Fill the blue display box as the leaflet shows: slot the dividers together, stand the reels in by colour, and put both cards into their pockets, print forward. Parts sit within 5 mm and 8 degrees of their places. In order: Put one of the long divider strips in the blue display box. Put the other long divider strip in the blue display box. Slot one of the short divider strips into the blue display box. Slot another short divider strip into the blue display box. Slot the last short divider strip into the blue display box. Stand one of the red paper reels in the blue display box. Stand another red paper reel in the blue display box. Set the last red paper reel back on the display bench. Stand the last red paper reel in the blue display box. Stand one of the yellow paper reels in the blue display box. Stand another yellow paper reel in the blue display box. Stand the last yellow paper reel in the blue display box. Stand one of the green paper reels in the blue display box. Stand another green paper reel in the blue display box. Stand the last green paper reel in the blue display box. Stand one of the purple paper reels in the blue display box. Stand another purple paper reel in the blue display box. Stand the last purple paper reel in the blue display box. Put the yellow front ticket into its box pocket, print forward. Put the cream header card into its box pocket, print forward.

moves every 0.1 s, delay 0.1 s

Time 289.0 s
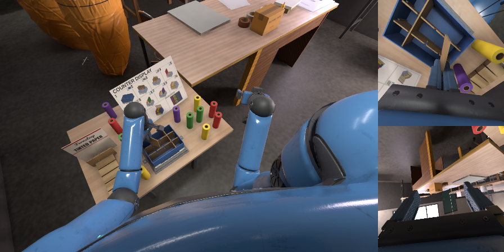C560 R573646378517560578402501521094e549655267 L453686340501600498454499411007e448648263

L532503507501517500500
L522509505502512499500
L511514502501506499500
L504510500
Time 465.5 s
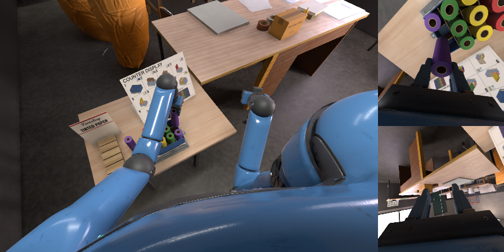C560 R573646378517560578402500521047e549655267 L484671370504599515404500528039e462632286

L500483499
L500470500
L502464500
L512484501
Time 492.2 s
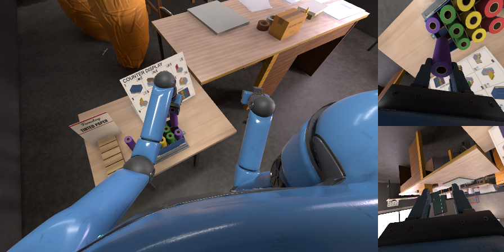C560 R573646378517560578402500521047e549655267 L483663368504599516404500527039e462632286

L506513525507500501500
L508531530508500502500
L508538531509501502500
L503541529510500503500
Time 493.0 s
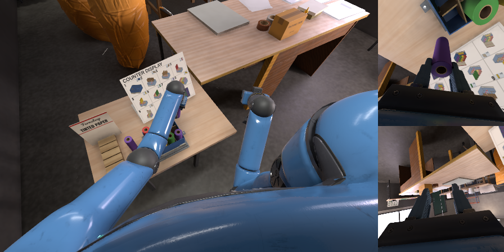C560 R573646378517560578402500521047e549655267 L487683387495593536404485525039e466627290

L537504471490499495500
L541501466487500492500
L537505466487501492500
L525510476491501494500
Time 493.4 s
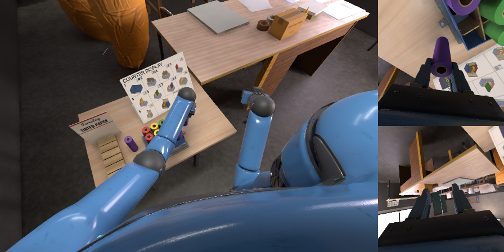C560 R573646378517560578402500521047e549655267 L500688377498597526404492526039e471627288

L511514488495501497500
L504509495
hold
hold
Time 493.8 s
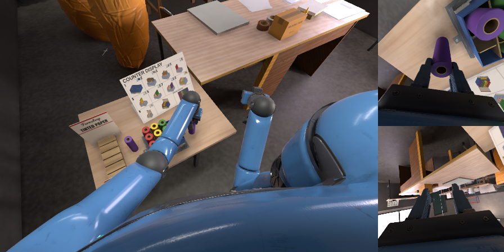C560 R573646378517560578402500521047e549655267 L507693370504599517404499527039e473627288

hold
L500506499
L500512500
L500514500
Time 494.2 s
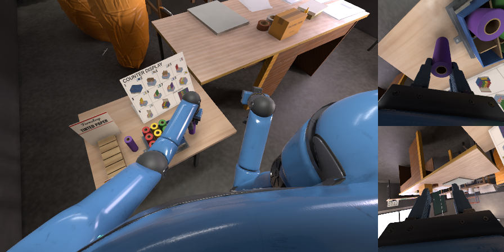C560 R573646378517560578402500521047e549655267 L507694370504599517404499527039e473627288

L500512500
L499507500
L500502500500500499524
L500500499
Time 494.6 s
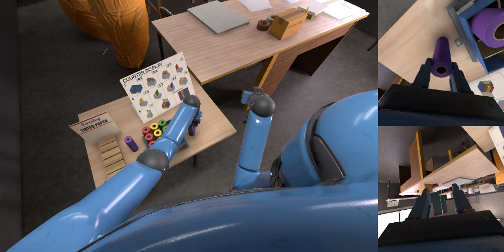C560 R573646378517560578402500521047e549655267 L507699370504599517404499528039e473626288

hold
hold
hold
hold
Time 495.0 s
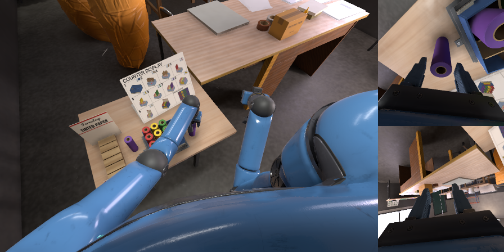C560 R573646378517560578402500521047e549655267 L507699370505598517404500527063e473626289

L500499500
L500494500
L500487500
L500478500499500501500
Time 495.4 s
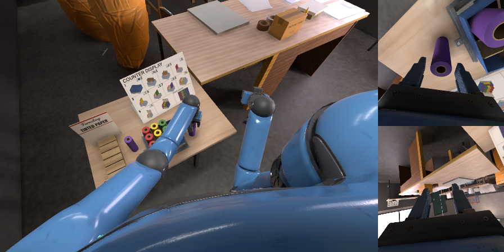C560 R573646378517560578402500521047e549655267 L507698370505598517404500527063e473626288

L500471501
L501475501499500500500
L500484500
L500492501
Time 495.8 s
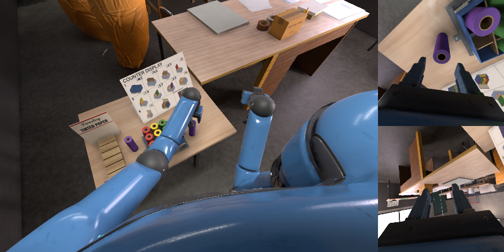C560 R573646378517560578402500521047e549655267 L507688371504599516404500527063e473626288

hold
hold
hold
L500494499
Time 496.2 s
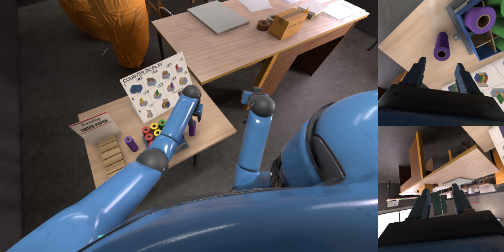C560 R573646378517560578402500521047e549655267 L507686371504599515404500527063e473626288

L500491499
L500498500
L500507500
L499506500
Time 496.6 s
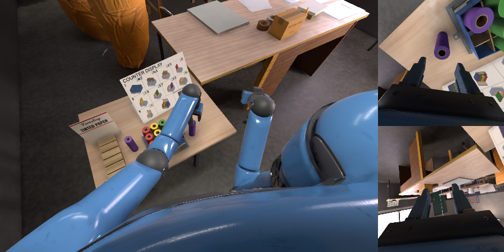C560 R573646378517560578402500521047e549655267 L507684371504599515404500527063e473626289

hold
L500500500
hold
L500501499
L500506499
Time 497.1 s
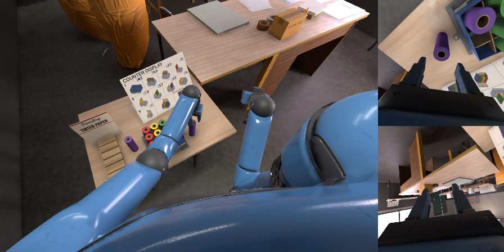C560 R573646378517560578402500521047e549655267 L507686371504599515404500527063e473626288

L500513500
L501521500
L501527500
L500524500
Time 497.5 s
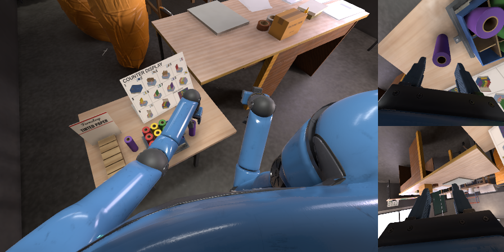C560 R573646378517560578402500521047e549655267 L508693371504599515404500527063e473626289

L500516500
L500507500
L500502499
hold
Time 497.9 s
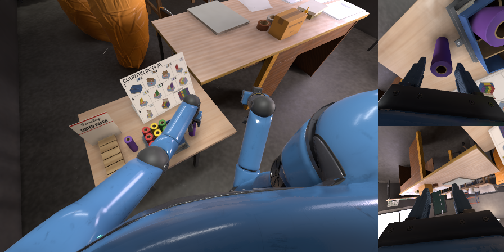C560 R573646378517560578402500521047e549655267 L508699371504599515404500527063e474624290

L500500499500500500460
L500499500500500500460
L500500500500500500460
L500500500500500500460
L500499500500500500460
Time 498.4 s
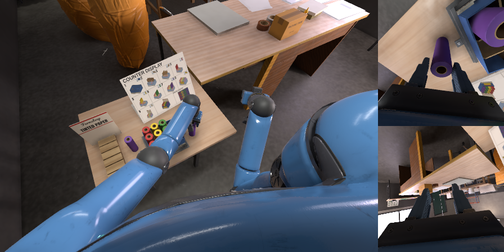C560 R573646378517560578402500521047e549655267 L508699371504599515404500527042e474624290

L500499500500500500490
L500495500500500500490
L500488500500500500490
L499477500
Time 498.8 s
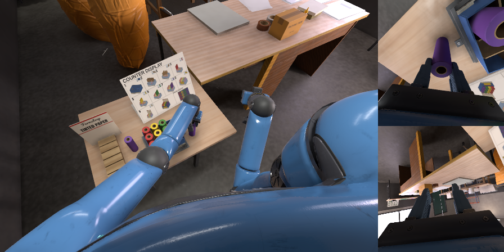C560 R573646378517560578402500521047e549655267 L508699371504599515404500527039e474624290

L497463500
L490457501
L478459503
L468463503499499500500
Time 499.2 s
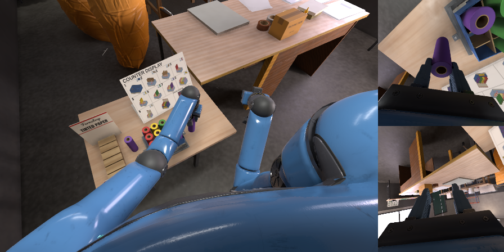C560 R573646378517560578402500521047e549655267 L505684371504599515404500528039e472627288

L462465502
L462473498
L464485493
L473498490
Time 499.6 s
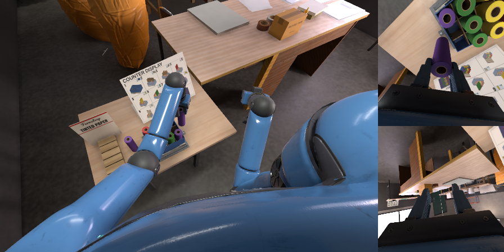C560 R573646378517560578402500521047e549655267 L492670372505599515404500527039e465629288

L487509490
L496510493
hold
hold
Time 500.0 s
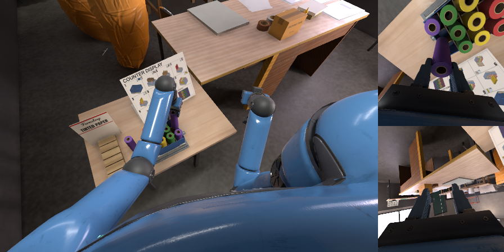C560 R573646378517560578402500521047e549655267 L483671368504599515404500527039e461634284

L500500500
hold
hold
L500491499
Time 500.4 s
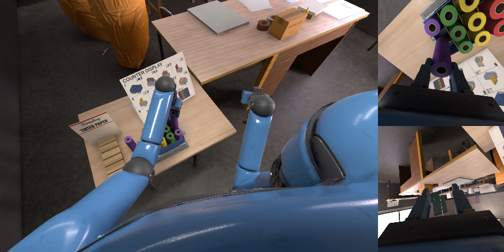C560 R573646378517560578402500521047e549655267 L483672368504599515404500527039e461634284

L500481500
L501467502501501500500
L503461506502500500500
L507485515504499502500
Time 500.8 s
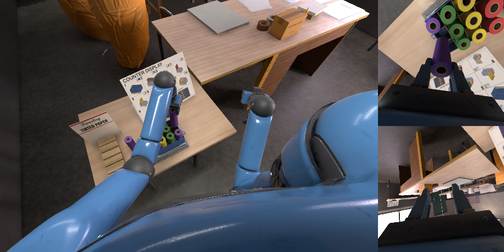C560 R573646378517560578402500521047e549655267 L483663368504599515404500527039e462632286

L511516523506499503500
L513534527507499504500
L514540529508499504500
L513542527507499504500
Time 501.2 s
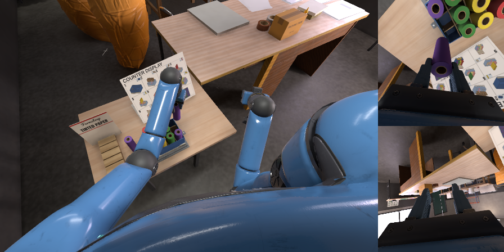C560 R573646378517560578402500521047e549655267 L487666377500597523404494526039e465628289

L510541524505499505500
L505538522507500506500
L501535519509501506500
L510522499503500501500
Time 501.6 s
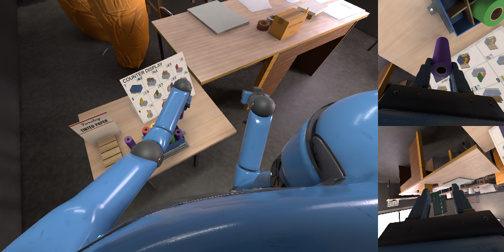C560 R573646378517560578402500521047e549655267 L492684388492594532404484524039e470621294

L526504474494499494500
L532497459489500491500
L531499455487502491500
L522505465490502493500
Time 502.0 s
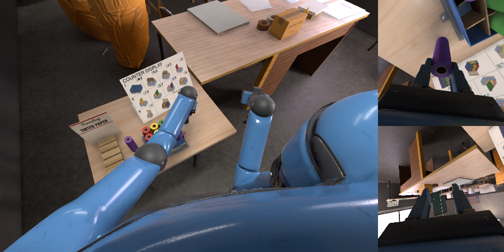C560 R573646378517560578402500521047e549655267 L499689383496596529404488524039e472624290

L511511481494502496500
L504511492
L501505498
hold
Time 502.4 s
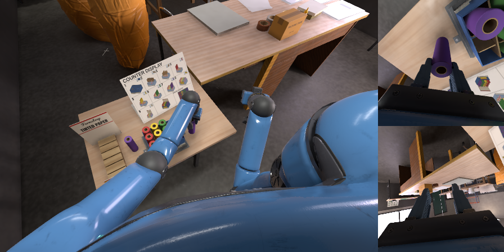C560 R573646378517560578402500521047e549655267 L507692370504598517404500527039e473627288

hold
hold
hold
L500506499
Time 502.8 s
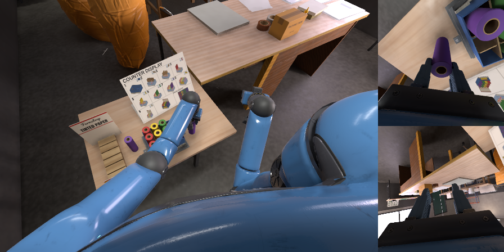C560 R573646378517560578402500521047e549655267 L507693370505598517404500527039e473627287

L500512500
L500513500
L500512500
L500507499
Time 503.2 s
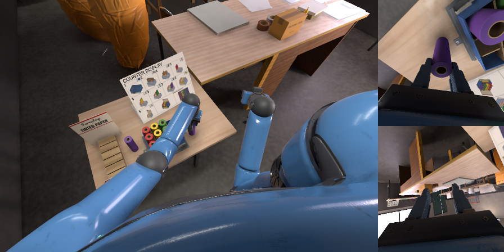C560 R573646378517560578402500521047e549655267 L507697370505598517404500527039e473627288

L500501499500500500524
hold
L500500500
hold
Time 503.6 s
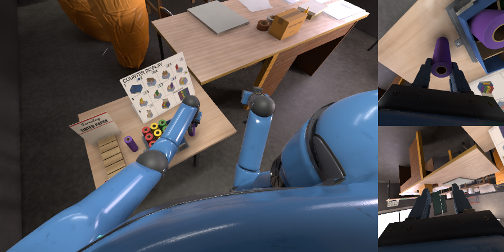C560 R573646378517560578402500521047e549655267 L507699370504598517404500527039e473627288

hold
hold
L500499499
L500494500
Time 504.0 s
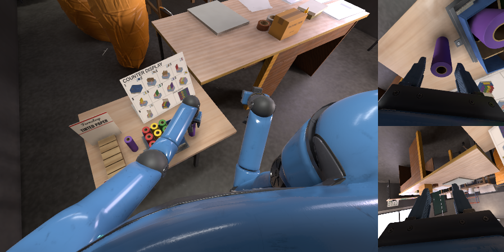C560 R573646378517560578402500521047e549655267 L507699370505598517404500527063e473626288

L500487500499500500500
L500477501
L500471501499500500500
L500476501
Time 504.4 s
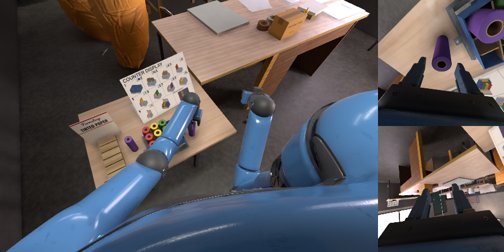C560 R573646378517560578402500521047e549655267 L507693370505599516404500527063e473627288

L500484501
L500492500
hold
hold
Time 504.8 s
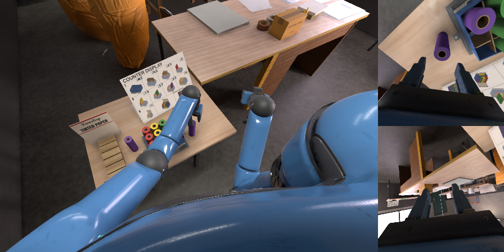C560 R573646378517560578402500521047e549655267 L507685371505599515404500527063e473627288

L500495500
L500491500
L500498500
L500506500
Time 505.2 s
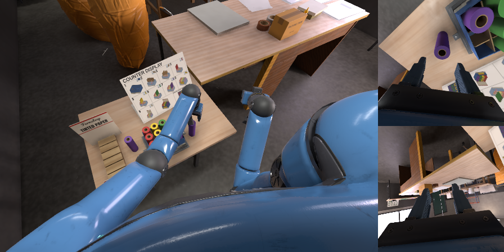C560 R573646378517560578402500521047e549655267 L507684371505599515404500527063e473626288

L500506500
hold
hold
hold
